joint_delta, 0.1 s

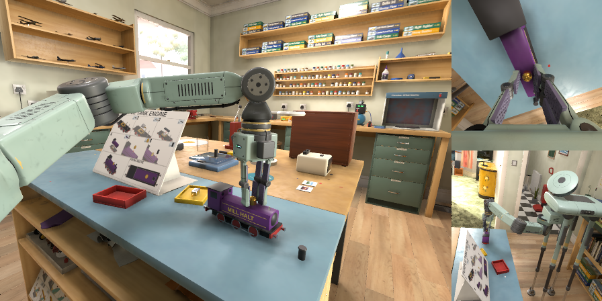R joints -44 108 81 103 71 95 -127, 696 -90 88, 0 0 -100, 90 -43 0, 25. Torso joints 539. Base. Camera 258 -315 294, 80 56 -20, 57 -82 2

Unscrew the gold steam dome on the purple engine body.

R507468475497524531802500 T499
